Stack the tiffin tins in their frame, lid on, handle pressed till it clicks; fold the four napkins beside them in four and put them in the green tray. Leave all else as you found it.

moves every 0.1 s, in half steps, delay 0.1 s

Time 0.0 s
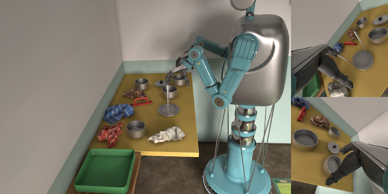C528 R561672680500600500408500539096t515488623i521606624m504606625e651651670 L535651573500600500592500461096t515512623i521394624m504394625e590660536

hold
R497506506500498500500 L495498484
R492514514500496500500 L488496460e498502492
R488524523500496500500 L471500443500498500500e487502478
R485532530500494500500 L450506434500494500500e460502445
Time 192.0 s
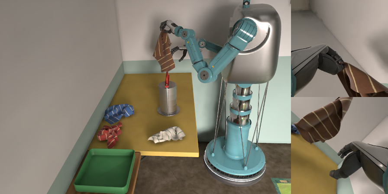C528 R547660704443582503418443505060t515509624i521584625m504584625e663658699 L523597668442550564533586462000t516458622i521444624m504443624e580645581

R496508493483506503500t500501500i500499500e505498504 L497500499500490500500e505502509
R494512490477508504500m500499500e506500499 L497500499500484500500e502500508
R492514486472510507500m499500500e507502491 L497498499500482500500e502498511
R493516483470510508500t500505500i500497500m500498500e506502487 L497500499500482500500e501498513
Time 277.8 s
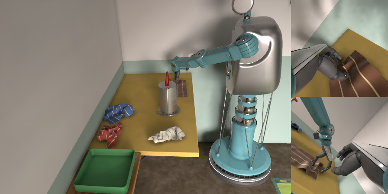C528 R582676703434574509426433510037t515521624i521573625m504573625e702669694 L549707703495600503490502401050t515486624i521421625m504421625e581635621

hold
hold
L500508496500500500500t500496500i500503500m500502500
L499508494498500501500t500495500i500502500
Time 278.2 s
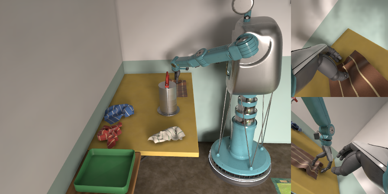C528 R582676703434574509426433510037t515521624i521573625m504573625e702669694 L549707703495600502490502401051t515487624i521421625m504421625e583634623

L499508491t500497500
L499508491t500495500i500505500m500505500
L499508491m500505500
L499508491t500496500i500505500m500505500
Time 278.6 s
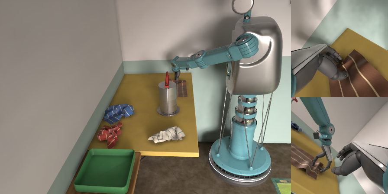C528 R582676703434574509426433510037t515521624i521573625m504573625e702669695 L549707702494600501490501401043t515483624i521424625m504425625e580636620

L499508491i500505500m500505500
L498508489t501497501i500505500m500505500
Lt500497501i500505500m500505500
L498508489t500495501i500505500m500505500
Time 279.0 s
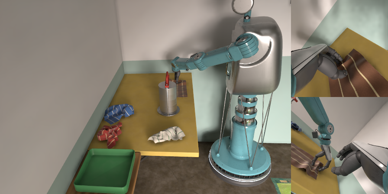C528 R582676703434574509426433510037t515521624i521573625m504573625e702669695 L548707701494600502490501401033t515478624i521430625m504431625e578637617

Li500505500
L499510491t500496500
hold
L499510494t501490498i500506499m500504499
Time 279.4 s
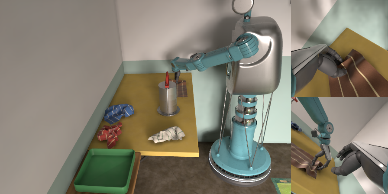C528 R582676703434574509426433510037t515521624i521573625m504573625e702669695 L548707700494600501490501401023t515474624i521435625m504435625e577638615

Lt502484496i500510497m500506498
hold
Lt501492498m500504499
Lt500501500i500500501
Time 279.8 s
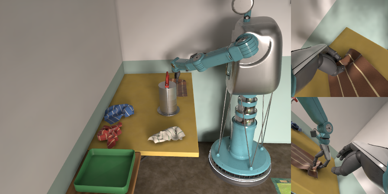C528 R582676703434574509426433510037t515521624i521573625m504573625e702669695 L548708699494600502490501401003t516460621i521444623m504440624e576639614

Lt499504501i500498501m500500501
Lt499505502
Lt500505502i500497501
Lt500505502
hold
L500506496502500499500i500497501
L499506491503500498500t500503502i500498501m500500501
L498506489504500500500t500501501e483506475
